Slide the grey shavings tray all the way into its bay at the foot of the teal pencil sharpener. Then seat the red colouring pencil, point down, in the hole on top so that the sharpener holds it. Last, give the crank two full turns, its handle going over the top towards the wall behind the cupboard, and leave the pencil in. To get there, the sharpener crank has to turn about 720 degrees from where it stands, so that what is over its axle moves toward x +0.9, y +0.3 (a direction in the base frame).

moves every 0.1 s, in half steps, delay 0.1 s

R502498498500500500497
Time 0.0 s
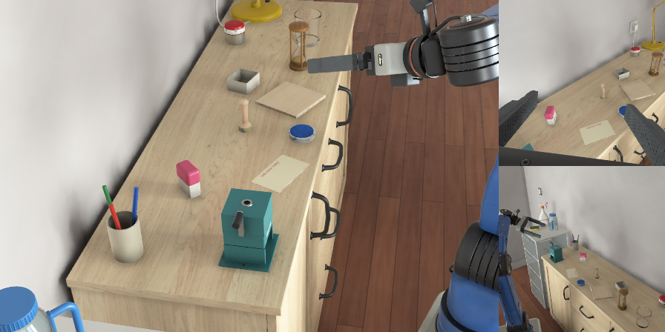C536 R536653537441540570580524554128

R497504512496502500500
R493514535490504499491
R488526559484506498500
R483536578478508496494
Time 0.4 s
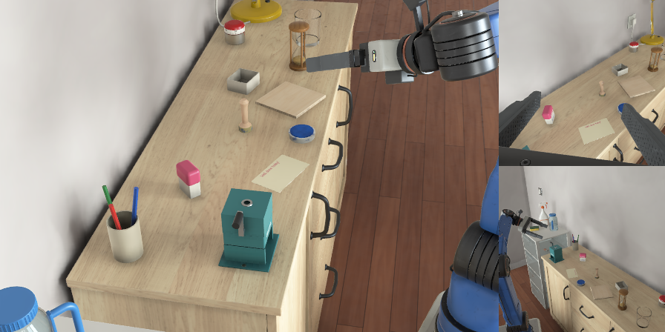C536 R534657544443546569582527550119

R482538584476510496500
R482538582478510496500
R483536578478508496494
R483534576478508496500
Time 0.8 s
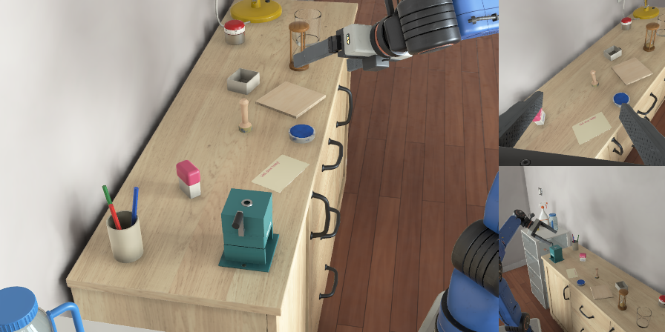C536 R530665561449557564586532540107

R483532576478508496494
R483532572480508496500
R485532572480510498500
R483532572480510498494
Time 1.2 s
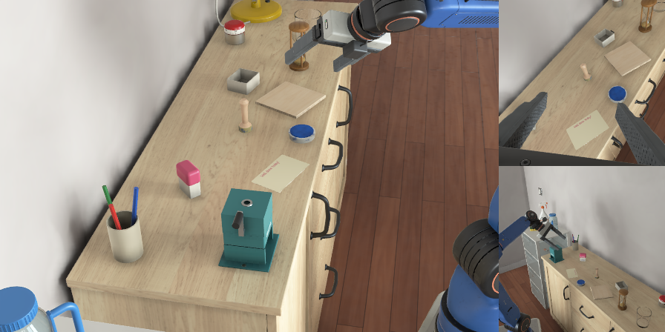C536 R526674579456570556590535527101

R483532572480508496500
R483532572480508496494
R481534576480510496500
R480536580478510496494
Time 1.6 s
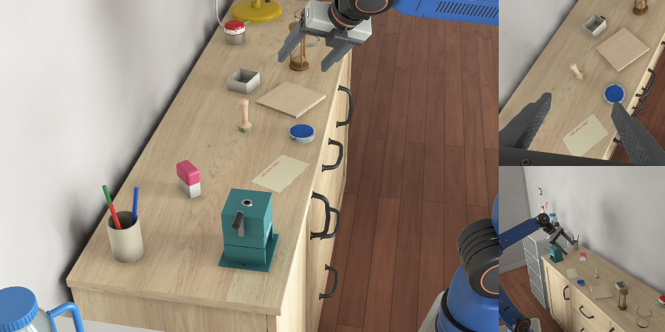C536 R522680594461579547592536517089

R478538585478510496500
R478538587476510496494
R478538587476510496500
R478536588476512496495
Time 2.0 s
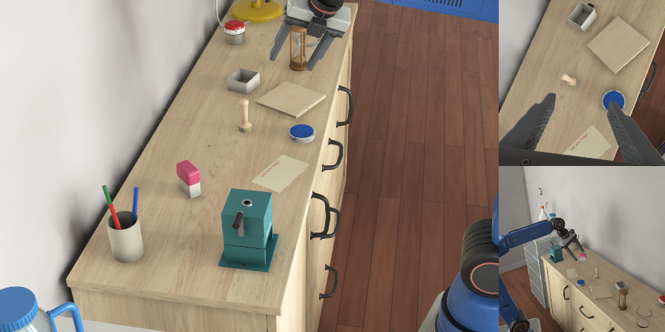C536 R517691615467589532594534501077

R478536588475512494500
R476538589477510494494
R476538589478510496500
R478536588476512496494
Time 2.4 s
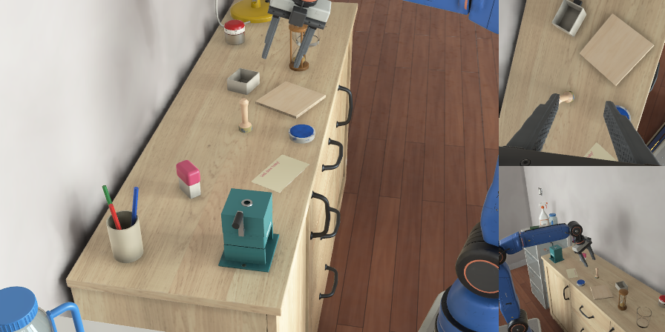C536 R512699635473595517595530488066

R478536588475512494500
R478536587475510494500
R476536587476510496500
R476534589476512496500
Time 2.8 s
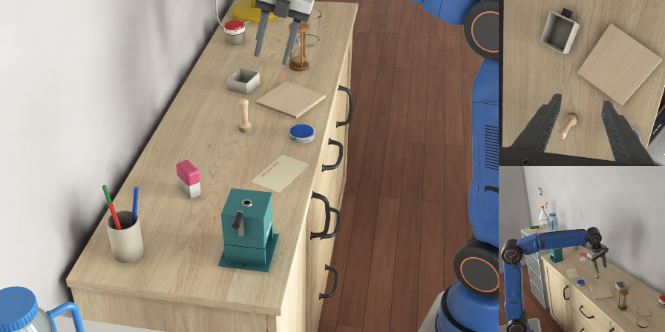C536 R507708655477597500594523475060

R476534589475512494500
R476534587475510494500
R476534587476510496500
R476534587476510496500
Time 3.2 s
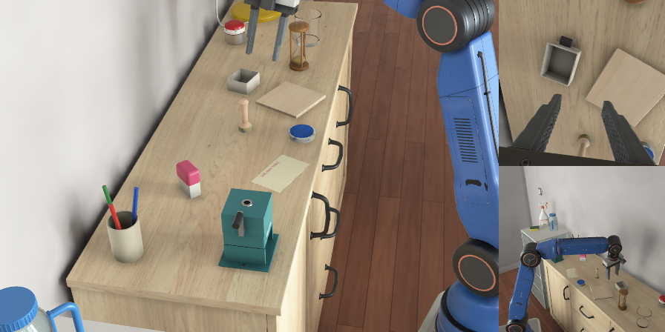C536 R503715672480597485593514465060

R476534587476510496500
R474536585476510496500
R479534568480510496500
R483532548483508496500
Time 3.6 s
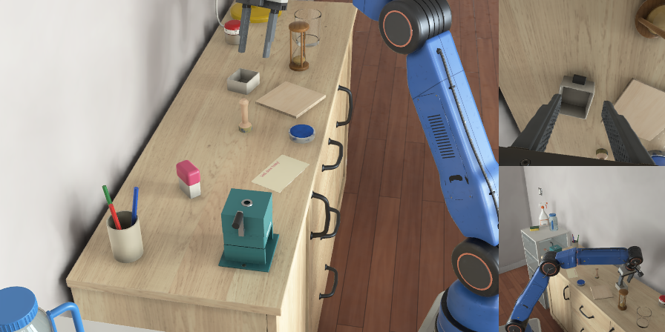C536 R497724691481593469590504456060

R490518523492504499500
R497506508
hold
R500496498500500500500
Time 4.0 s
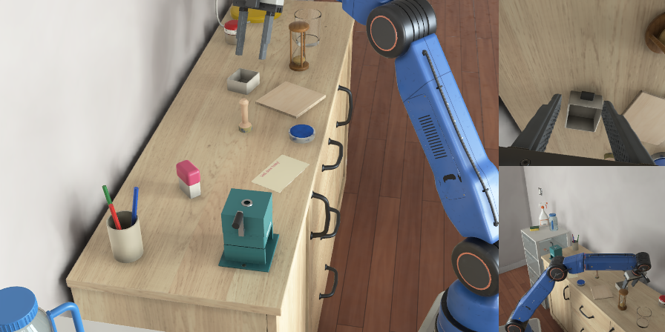C536 R496728696481591464589500453060

hold
R500498496500500500493
R501508492502500498500
R503524488506500497485
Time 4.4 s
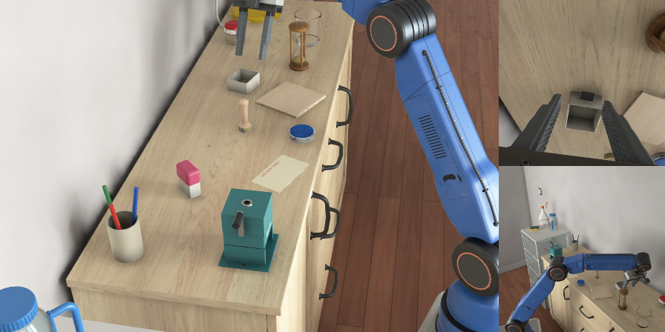C536 R496728696481591464588500453060

R504538483508500497500
R504544480510500495500
R502544484
R499532488
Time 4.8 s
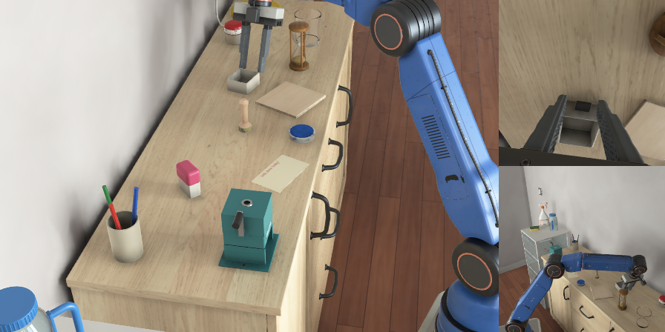C536 R496738693484594469589500454045

R499516494502500500500
hold
hold
R500496498500500500460
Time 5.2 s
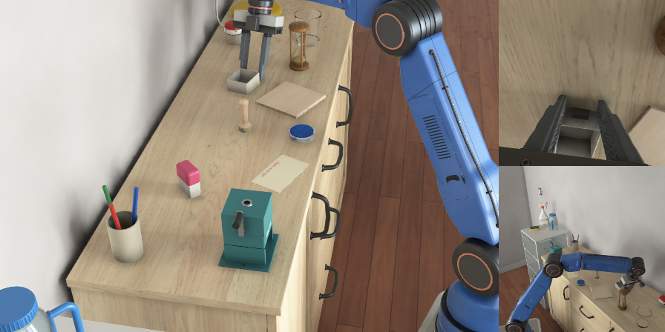C536 R496741692484594469589500454045

R500496498500500500460
R502496498500500500460
hold
R502496498500500500490
R500496498500500500490
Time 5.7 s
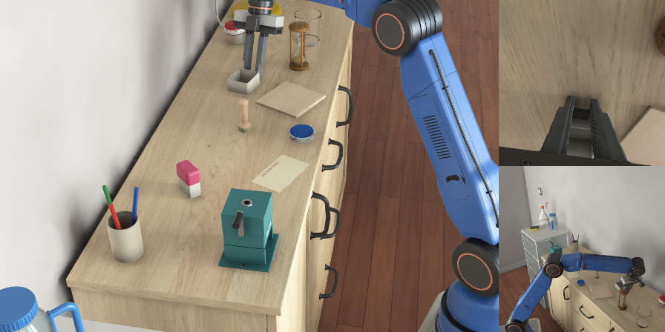C536 R496742692484594469589500454023

R500496498500500500490
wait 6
R500494496
R500492496
hold
hold
R502492498
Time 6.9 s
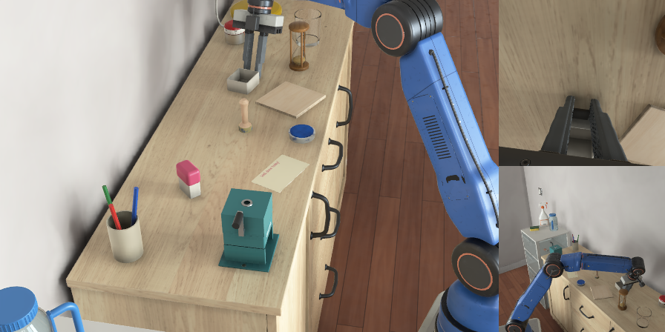C536 R496741692484594469589500454023

R502474498
R502454496
R502444496
R500446498
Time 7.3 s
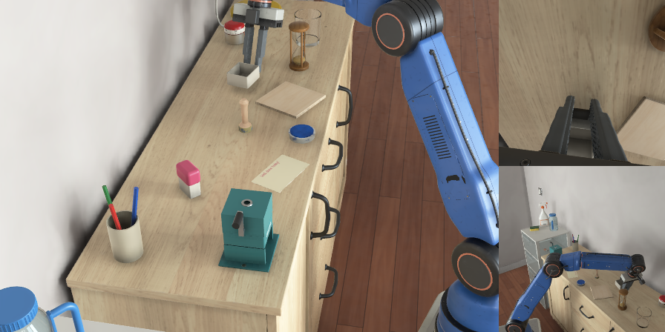C536 R496734691484594470589500454023

R500466498
hold
hold
R504480480502506500500
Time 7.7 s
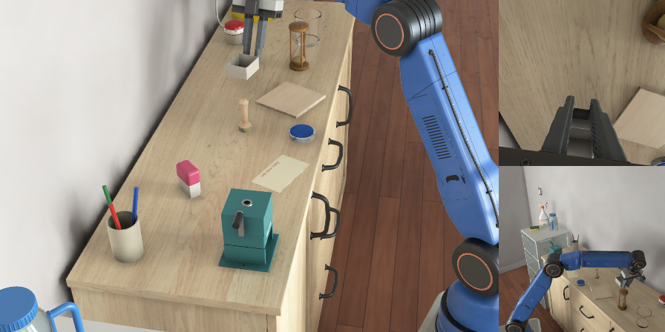C536 R496730691484594469589500454023

R506462459502512500500
R512448435502518500500
R514448418500522500500
R515448408500522500500
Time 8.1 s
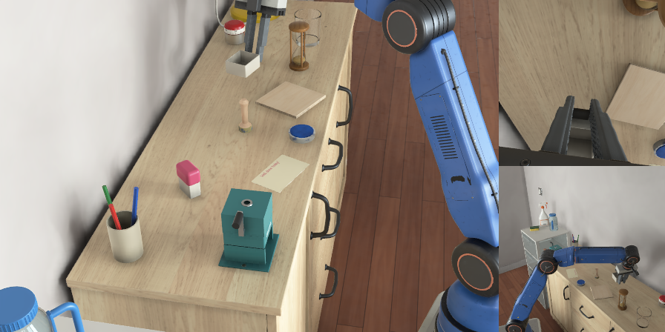C536 R498721679480594472582500443023

R515456404498522500500
R517462402498522500500
R517464402500522500500
R519468402500522500500
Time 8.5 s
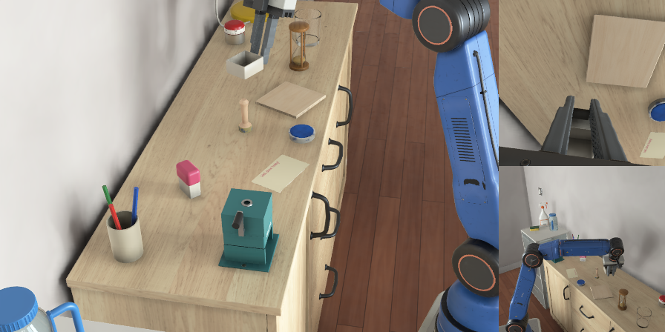C536 R501714661476594475573500431023

R518472400500524500500
R518476400500524500500
R518482398500522500500
R518486398498522500500
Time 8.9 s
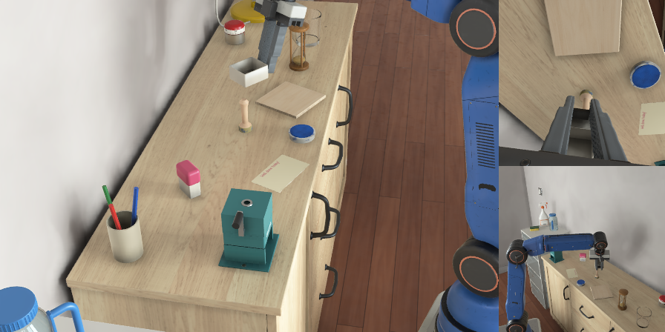C536 R505710640472594480559501419023

R518488398498522500500
R518492398500522500500
R518498398500522500500
R518502400498522500500
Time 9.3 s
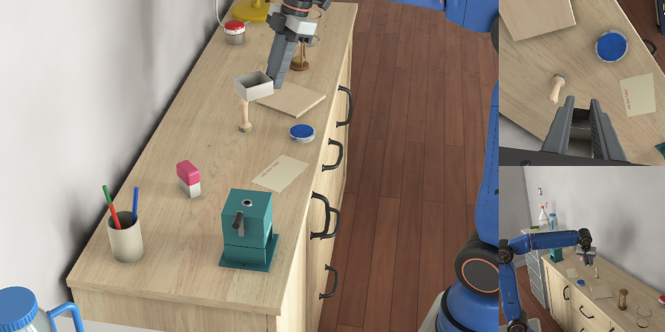C536 R509709615469594486543501410023

R520504400498522500500
R520508400500522500500
R518510400500522500500
R518514400498524500500
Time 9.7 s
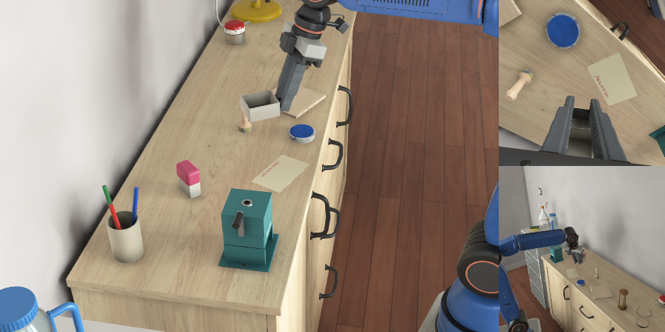C536 R512711596467594491528501404023

R520516400498524500500
R521520402498522500500
R519522404498522500500
R519524404500522500500
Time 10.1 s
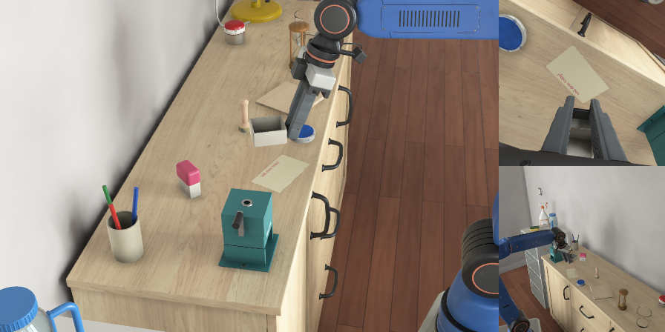C536 R516715575466594497511501401023

R519526402500522500500
R519528402498522498500
R519528404498522500500
R519530404498522500500
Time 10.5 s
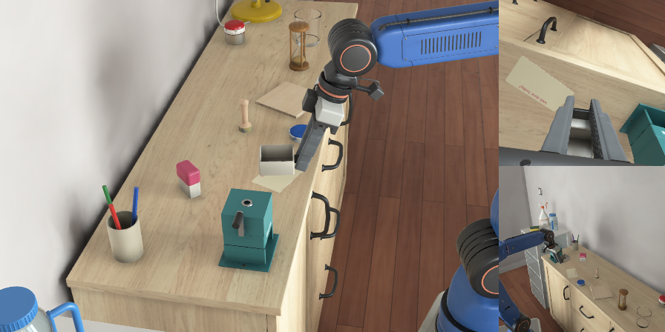C536 R520723552465594504491501400023

R519528408498522500500
R515524422498518498500
R510516441498514498500
R507508465
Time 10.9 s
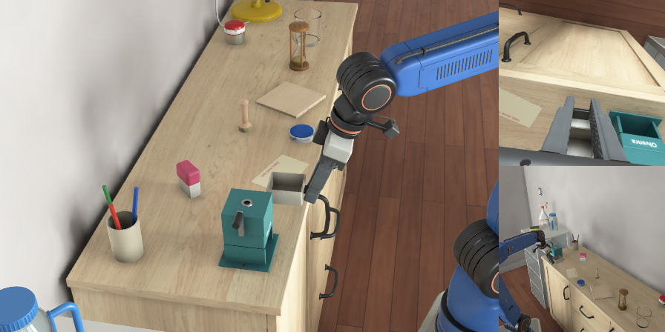C536 R523728536466594508479501402023

hold
hold
hold
hold
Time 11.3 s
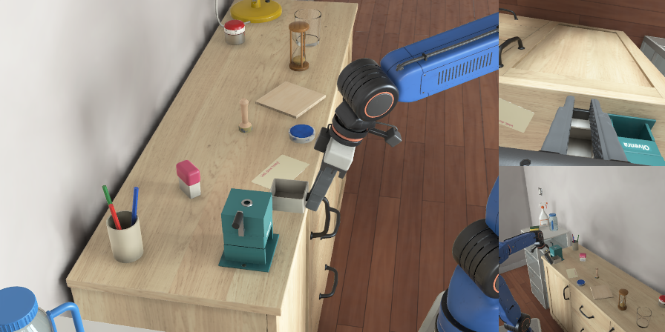C536 R524729534467594508477500403023

hold
hold
R502498500
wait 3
R517506488
R534516473
R535524446500500502500
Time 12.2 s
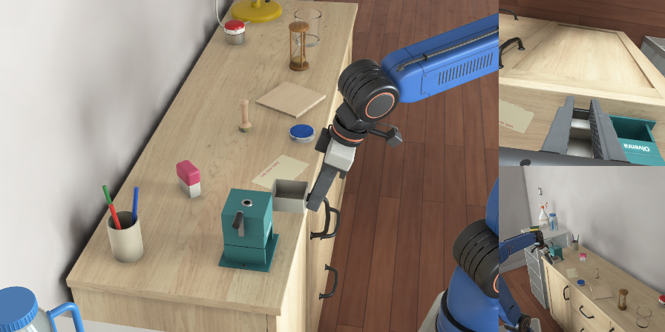C536 R525730533467594508477500403023

R523530423
R499526412
R481520409498498502500
R475516424
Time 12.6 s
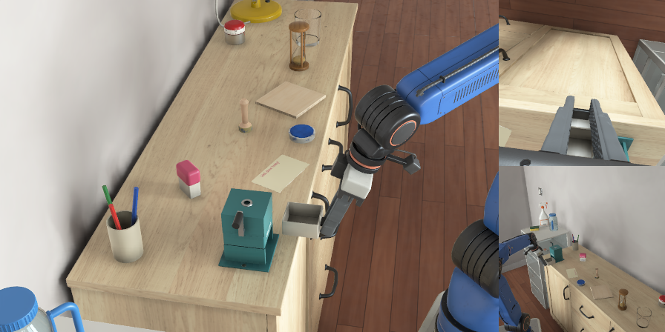C536 R530736519466594509477501403023

R475510446
R475508472
R477506494
R478502504
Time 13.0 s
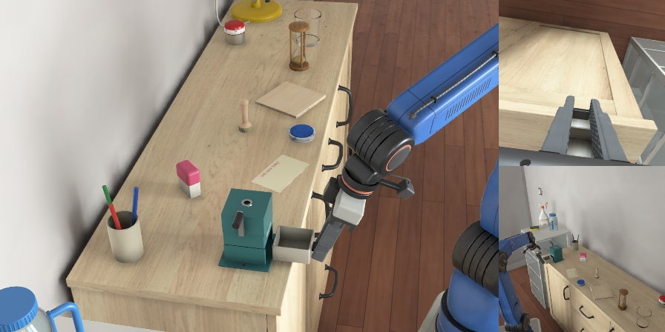C536 R523739507465593508478500403023

R480498504
R488496501
R496496500
hold
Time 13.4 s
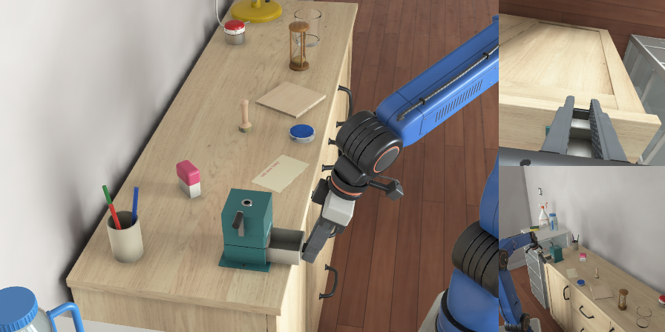C536 R520740508465593508478500403023

hold
R484498502
R465498507
R453500511
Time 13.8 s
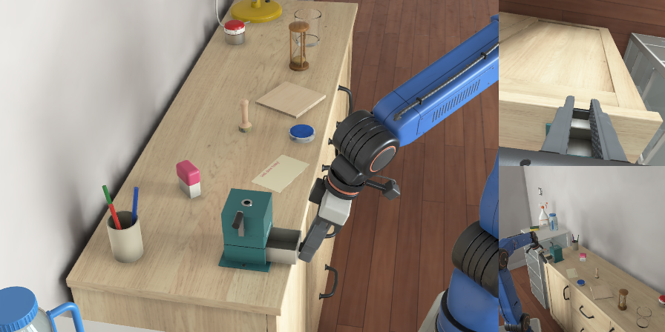C536 R517740508465593508478500403023

R451498511
R449498511
R455498508
R465498507
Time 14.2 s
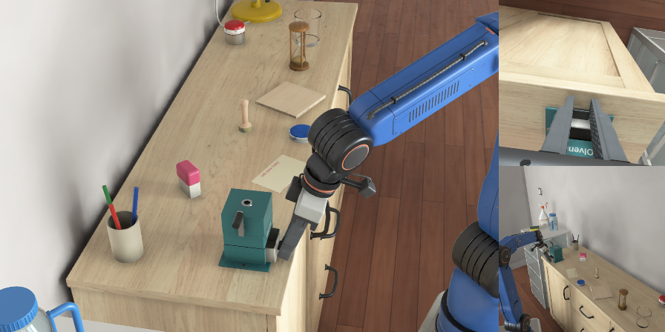C536 R508740511466594508477500403023

R472498505
R484498502
hold
hold
R494498499
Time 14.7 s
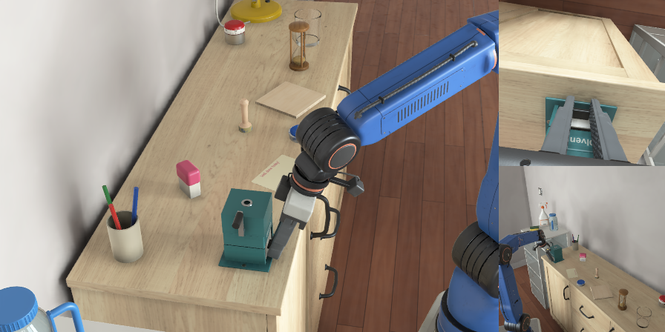C536 R504740512466594508478500403023

R496500498500500502517
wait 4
R498496500
hold
hold
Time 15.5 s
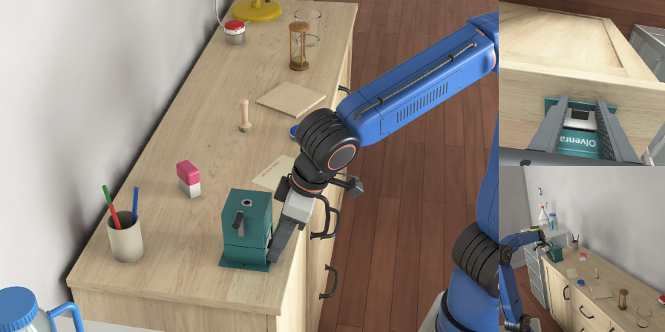C536 R503740512466594507478500403040

hold
R506472495
R513446489
R516420476502500502500
R511406465502498502500
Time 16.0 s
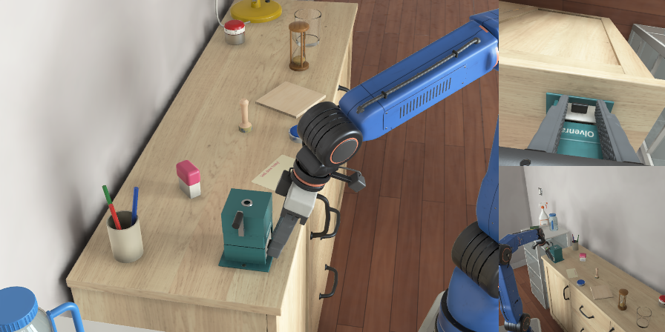C536 R505733510465593508478500403040

R496402456502498504500
R481406454502496504500
R464410455502494504500
R448416459502494504497
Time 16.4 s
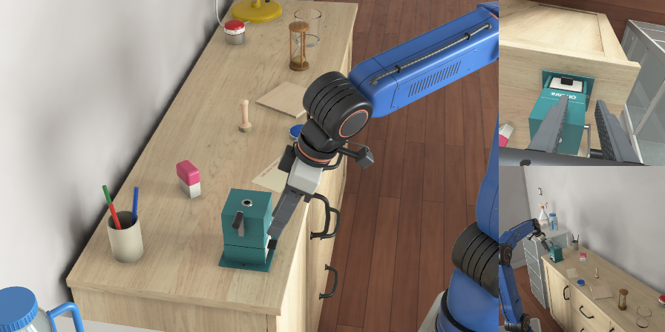C536 R503712501463592509480501402040

R429426471503492506500
R416436484505490508496
R405450499505490508500
R398462508505490508500
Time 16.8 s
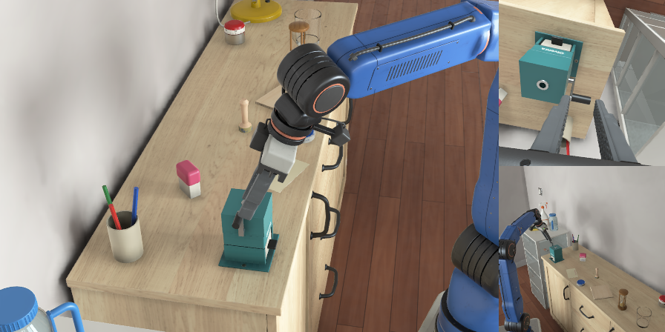C536 R487698496459591509486503401036

R395476520507488509500
R396486526507488511497
R397494532507486513500
R395502532507484513500
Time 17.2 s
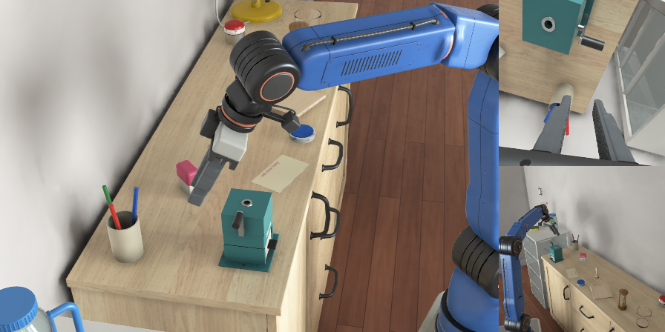C536 R464694501453588509494507400033

R396512530507484513500
R400518524509484513500
R419522514507486513500
R442524506505488512500
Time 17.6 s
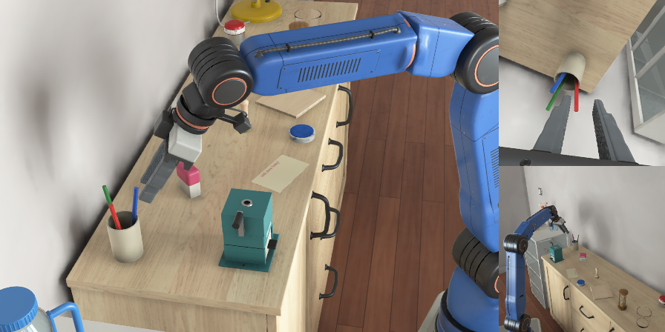C536 R442697506445583508506513401033

R472512503
R492502501
hold
hold
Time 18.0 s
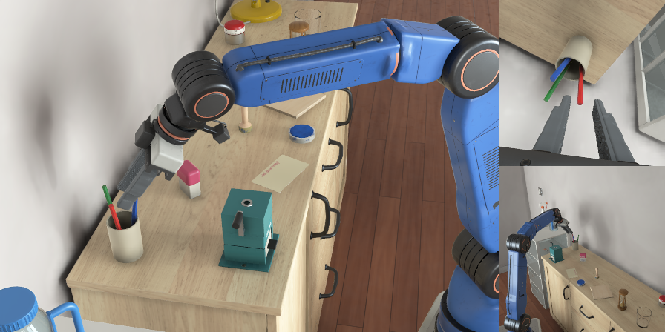C536 R436700507442581507509515401033

R502496500
R500500500502498500496
R490516503506494499500
R479534508508490499495
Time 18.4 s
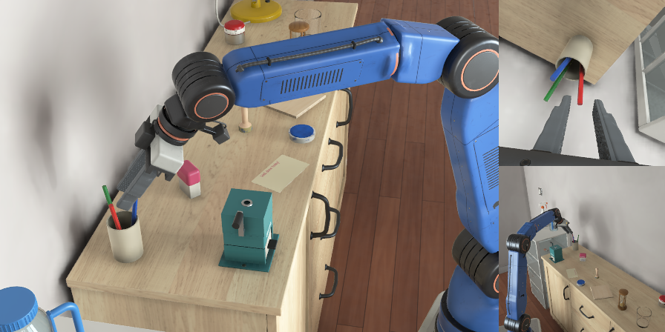C536 R436701507442581507510516402033

R471546509506492499500
R471548507504494500500
R475544506
R478534506
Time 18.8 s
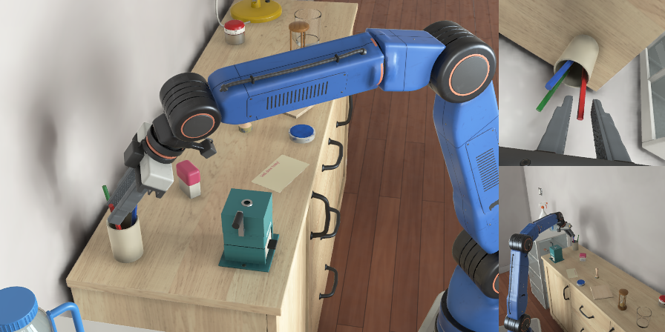C536 R428713509442581507516520403028

R488518503
hold
hold
R504494500500500502472
